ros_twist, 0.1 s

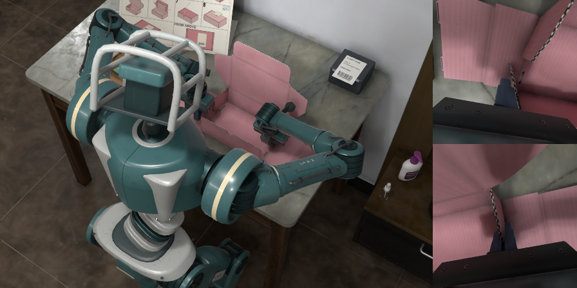R 448 -120 17, 30 -1 -95, -3 -100 0, 3. L 386 143 31, 0 1 -100, -3 -100 -1, 0. Base. Camera -570 -594 1569, 48 33 -82, 55 -83 -1

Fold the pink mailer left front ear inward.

right_twist: {linear: {x: 0.000, y: 0.000, z: 0.000}, angular: {x: 0.00, y: 0.00, z: 0.00}}
right_gripper: {position: 0.004}
left_twist: {linear: {x: 0.057, y: -0.100, z: 0.008}, angular: {x: 0.00, y: 0.00, z: 0.00}}
left_gripper: {position: 0.000}
cmd_vel: {linear: {x: 0.000, y: 0.000}, angular: {z: 0.00}}
